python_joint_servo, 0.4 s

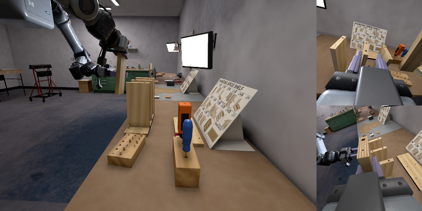R joints 66 73 -93 117 -13 21 65, 452 -148 1247, 26 89 -38, 94 -32 -10, 22. L joints 18 31 -87 108 63 -20 22, 441 29 1143, 95 -30 -12, -29 -95 7, 45. Torso joints 686. Base. Camera 487 -873 1227, 16 95 -28, 99 -17 2
right.servo_j([1.147, 1.266, -1.626, 2.034, -0.218, 0.371, 1.137])
right.gripper.move(0.022)
left.servo_j([0.307, 0.537, -1.521, 1.892, 1.106, -0.349, 0.390])
left.gripper.move(0.045)
torso.move(0.686)
base.move(0.000, 0.000, 0.000)

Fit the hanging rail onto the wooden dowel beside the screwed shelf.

right.servo_j([1.012, 1.112, -1.750, 1.806, -0.009, 0.475, 0.943])
right.gripper.move(0.000)
left.servo_j([0.253, 0.369, -1.526, 1.409, 1.147, -0.101, 0.597])
